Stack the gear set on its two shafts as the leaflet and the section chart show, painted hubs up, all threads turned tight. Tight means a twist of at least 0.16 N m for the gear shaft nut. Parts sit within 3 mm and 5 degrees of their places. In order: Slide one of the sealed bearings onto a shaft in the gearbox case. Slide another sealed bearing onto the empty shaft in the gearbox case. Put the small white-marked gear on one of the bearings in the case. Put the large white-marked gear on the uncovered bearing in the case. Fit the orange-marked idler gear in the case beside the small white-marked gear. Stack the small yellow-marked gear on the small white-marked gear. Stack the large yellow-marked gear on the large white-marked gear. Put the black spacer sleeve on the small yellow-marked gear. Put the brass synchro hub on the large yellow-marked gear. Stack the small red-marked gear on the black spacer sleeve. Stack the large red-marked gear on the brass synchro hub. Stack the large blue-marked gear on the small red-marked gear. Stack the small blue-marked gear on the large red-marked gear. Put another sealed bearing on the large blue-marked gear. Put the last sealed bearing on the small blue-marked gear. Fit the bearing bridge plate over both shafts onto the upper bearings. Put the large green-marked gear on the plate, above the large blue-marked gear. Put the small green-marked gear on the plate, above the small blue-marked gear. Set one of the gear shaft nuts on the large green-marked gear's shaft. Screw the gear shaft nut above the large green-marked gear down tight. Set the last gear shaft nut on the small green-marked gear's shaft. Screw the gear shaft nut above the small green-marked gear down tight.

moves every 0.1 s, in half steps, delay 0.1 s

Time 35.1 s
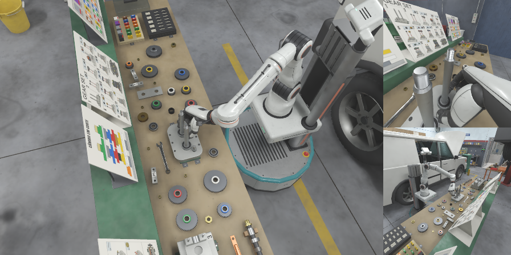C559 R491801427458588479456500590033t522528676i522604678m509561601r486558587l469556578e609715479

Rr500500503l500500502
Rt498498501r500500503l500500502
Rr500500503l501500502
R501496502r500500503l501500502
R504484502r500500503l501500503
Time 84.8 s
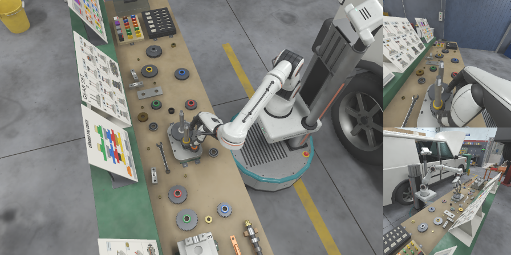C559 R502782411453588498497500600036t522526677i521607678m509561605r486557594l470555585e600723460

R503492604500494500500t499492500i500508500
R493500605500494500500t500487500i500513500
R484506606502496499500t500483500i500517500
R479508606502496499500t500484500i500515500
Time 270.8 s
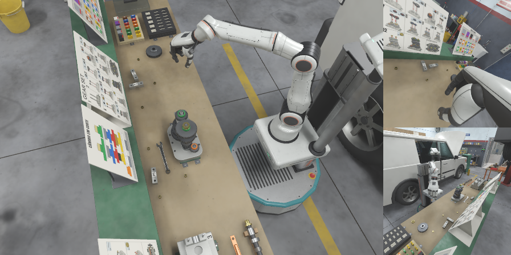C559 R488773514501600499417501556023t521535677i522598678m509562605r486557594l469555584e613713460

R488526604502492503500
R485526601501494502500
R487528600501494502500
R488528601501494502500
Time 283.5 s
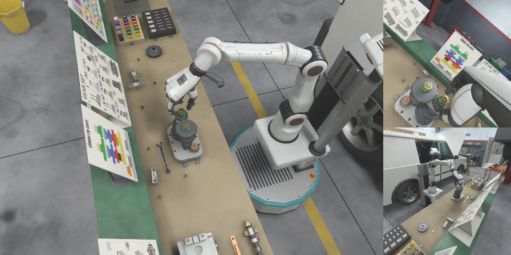C559 R490756426500600500409500458026t522533676i521601678m509560600r486557588l469556580e619712453

Ri500499500m500501503r500500503l501500503
Rr500500503
Rr500500503l500500502
hold
hold
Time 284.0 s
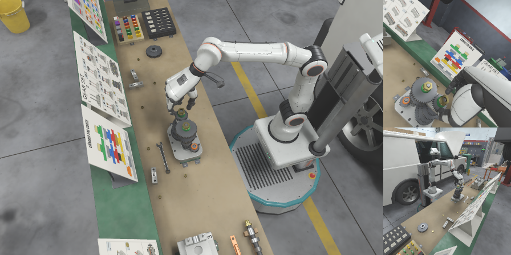C559 R490756426500600500409500458027t521533676i521601678m509561605r486557593l470555584e619712453

R511502504
R519504508
R517502525
R509500541
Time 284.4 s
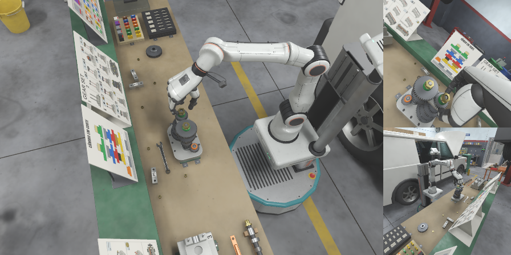C559 R492757427500600500409500458027t521533676i521601678m509561605r486557594l470555584e621712454

R521500542m500500501
R539500530i500495499
R551498506i501494499
R551498480i501493499
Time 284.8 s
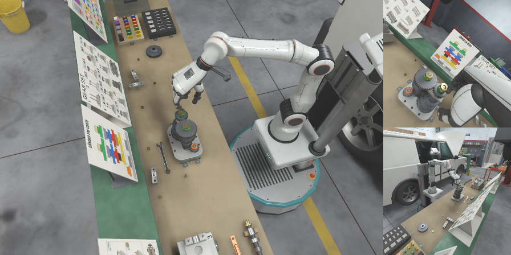C559 R497757435499600500409500458028t521533676i520603678m509561605r486557594l470555584e626712454

R532498457
R506502447
R478502456i500501501
R461500473i500504501
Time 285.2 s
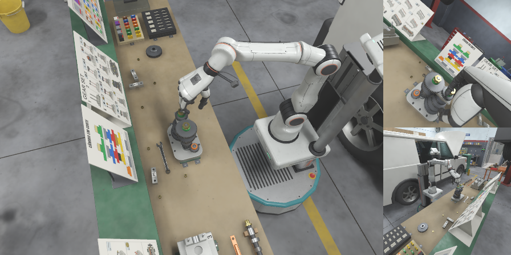C559 R502757426500600500409500458024t521533676i522595677m509561605r486557594l470555584e632712454

R453502499i499506501
R457502523
R473500544i498504500
R494500553
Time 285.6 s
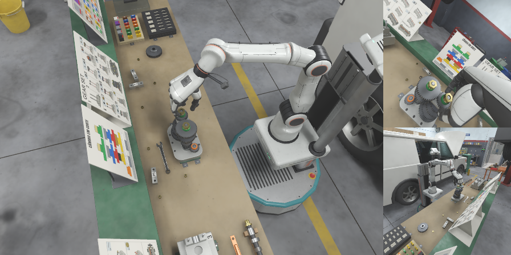C559 R493757427501600501410501457028t521533676i522603678m509562606r486557594l470555584e622712454

R520498545
R542498531i500495500
R549498504i500495500
R549498482i501494500
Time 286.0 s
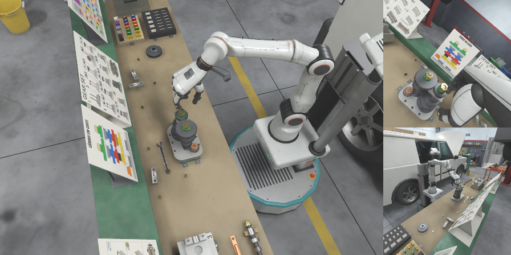C559 R497757435500600500409500458029t521533676i520605678m509561606r486557594l470555584e626712454

R532498457i502494499
R508502445
R480504455
R459502474i499503501
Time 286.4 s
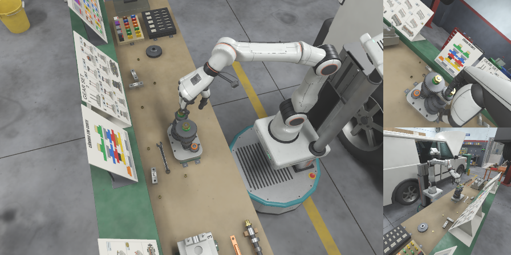C559 R502757426500600500409500458025t521533676i522597677m509561606r486557594l470555584e632712455

R453500499i499504501
R457500523i499505501
R473500544i499504500
R494500553i499500500
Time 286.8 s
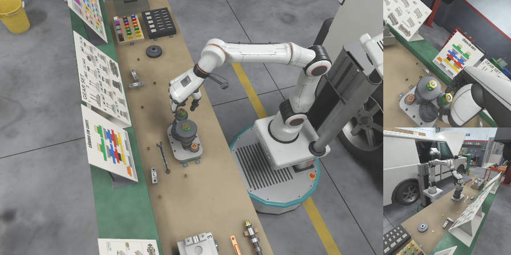C559 R493757427501600501410501457028t521533676i522602679m509562606r486557594l470555584e622712454

R521498547
R542498531i499496499
R549498504i500495499
R549498482i501494499
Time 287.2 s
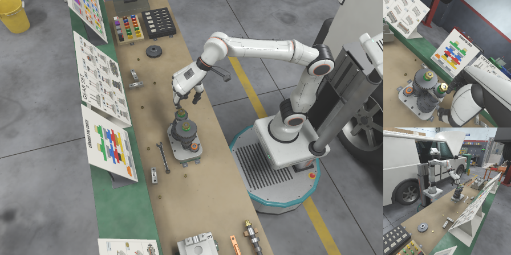C559 R497757435500600500409500458029t521533676i520604678m509561606r486557594l470555584e626712454

R532498457i501494499
R508502445i501499500
R480504455i500502501
R459502471i500505501
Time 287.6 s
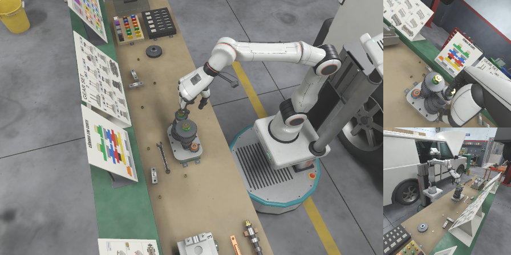C559 R502757426500600500409500458024t521533676i522595677m509561605r486557594l470555584e632712455

R455500497
R460500524i499505501
R475500543i499504501
R494500553i499500500
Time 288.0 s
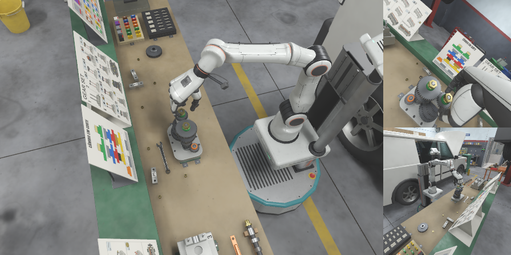C559 R493757427501600501410501457028t521533676i522603679m509562606r486557594l470555584e622712454

R520498548
R540498532i499495499
R551498506i500494499
R551498480
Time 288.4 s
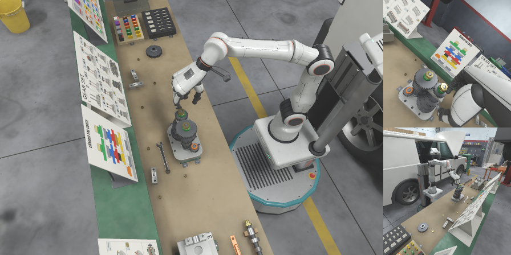C559 R497757435500600500409500458029t521533676i520604678m509561606r486557594l470555584e626712454

R532498457i501494499
R508502445i501499500
R480504455i500502501
R462502471i500505501
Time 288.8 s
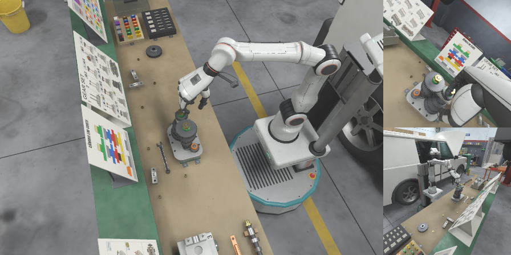C559 R502757426500600500409500458024t521533676i522594677m509561605r486557594l470555584e632712455

R453500499i499505501
R457500523i499505501
R475500543i499505501
R495500552i499500500
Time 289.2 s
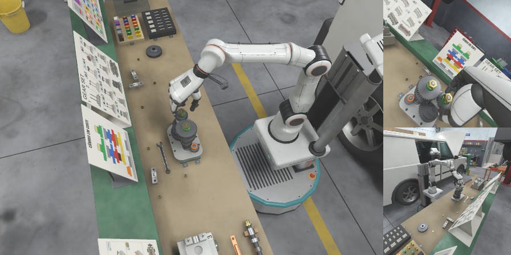C559 R493758427501600501410501457028t521533676i522603679m509562606r486557594l470555584e622712454

R520498545
R542498533i499495499
R551498506i500495499
R549498482i501494499
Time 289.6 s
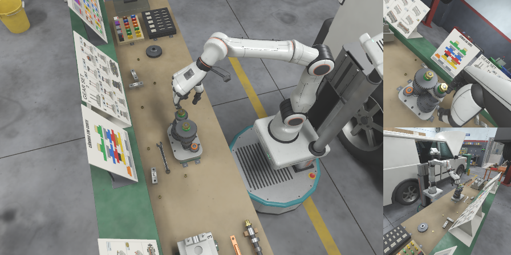C559 R497758435500600500409500458029t521533676i520604678m509561606r486557594l470555584e626712454

R532498457i501495499
R508500445i501499500
R480504455i500502501
R459502471i500504501
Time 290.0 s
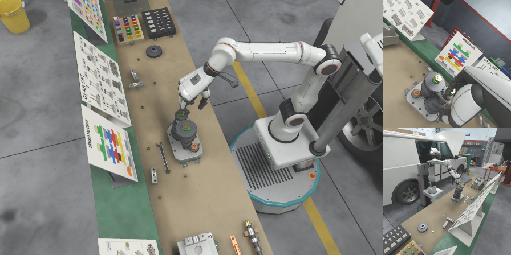C559 R502757426500600500409500458024t521533676i522595677m509561605r486557594l470555584e632712455

R455502497i500505501
R458500521
R464500518i498505501
R472500504i498501500
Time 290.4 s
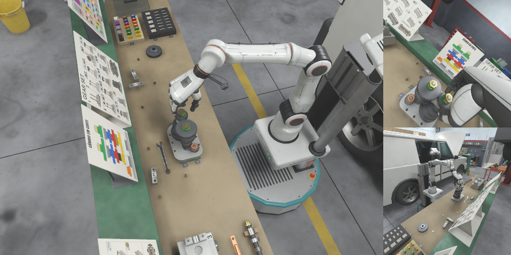C559 R492758426501600501410501457027t521533676i522601678m509562606r486557594l470555584e622712454

R486500496i499500500
Ri500499500
hold
hold
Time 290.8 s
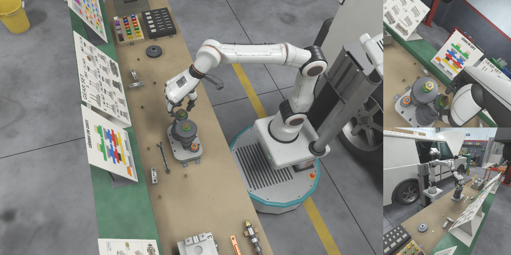C559 R489758426501600500409501458027t521533676i521601678m509561606r486557594l470555584e618712453

hold
R511498507
R520496515498500501500
R518496532
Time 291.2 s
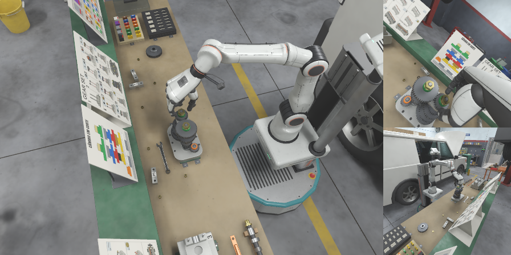C559 R491758426500600500409500458027t521533676i521601679m509561606r486557594l470555584e620712453

R512498544
R522500541i500496499
R539500527i500494499
R550498502i501494499
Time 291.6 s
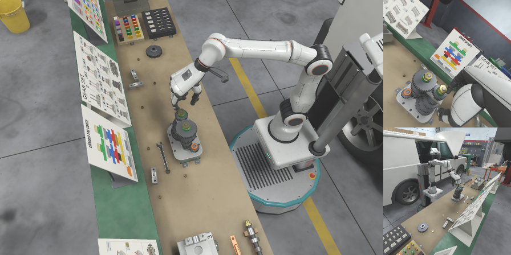C559 R495758435499600499409499458028t521533676i521603678m509561606r486557594l470555584e624712454

R547498476i501496499
R528500455i501496499
R504502446
R477502457i500502501
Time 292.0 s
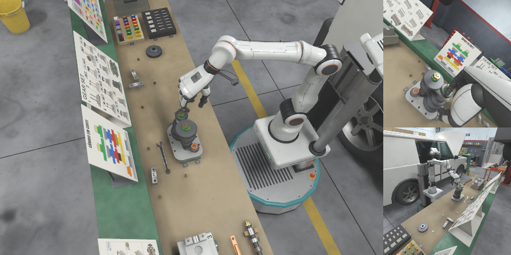C559 R502758429499600499409499458025t521533676i522596677m509561605r486557594l470555584e633712454

R461500473i499504501
R458502479i499507501
R468500485i499505501
R469500506
